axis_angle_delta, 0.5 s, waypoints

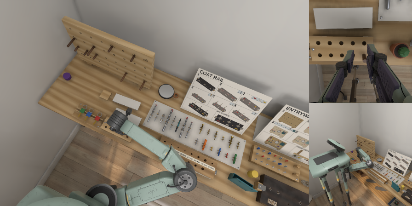R 565 87 125, 16 0 -99, 2 -100 0, 26. Base. Camera 358 -109 1100, 39 12 -92, 43 -90 7

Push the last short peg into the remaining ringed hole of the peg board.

position: -2.5 -1.2 -2.0; rotation: -0.05 1.00 0.00 9.0
base: 0.0 0.0 0.0
